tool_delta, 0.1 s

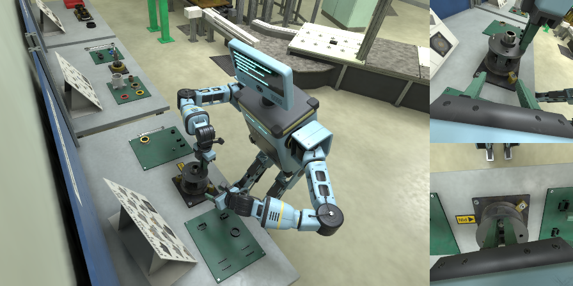R -5 1003 887, -1 100 0, 64 0 -77, 12. L 45 1012 742, -54 51 67, 78 0 63, 64. Base. Camera 1134, 3 69 72, 100 -5 0

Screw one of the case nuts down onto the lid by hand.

R501499500499500553488 L500500500 B500500500
